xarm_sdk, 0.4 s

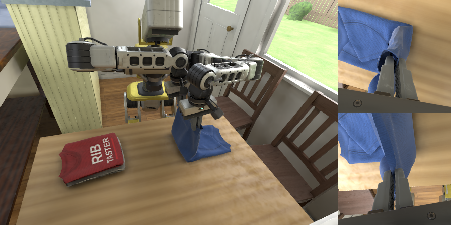R 319 76 962, 0 21 -98, 13 -97 -20, 5. L 438 96 962, -6 13 -99, 12 -98 -14, 5. Base. Camera 857 -126 1395, -74 21 -64, 20 98 9
right.set_servo_cartesian([319.5, 76.4, 961.8, -168.2, -1.8, 7.5])
right.set_gripper_position(37)
left.set_servo_cartesian([438.1, 96.3, 962.0, -171.9, 2.2, 7.4])
left.set_gripper_position(38)
base.move(0.0, 0.0, 0.0)

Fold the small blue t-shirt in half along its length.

right.set_servo_cartesian([319.3, 78.9, 961.5, -168.2, -1.8, 7.5])
right.set_gripper_position(50)
left.set_servo_cartesian([437.2, 99.4, 961.6, -172.0, 2.0, 7.6])
left.set_gripper_position(53)
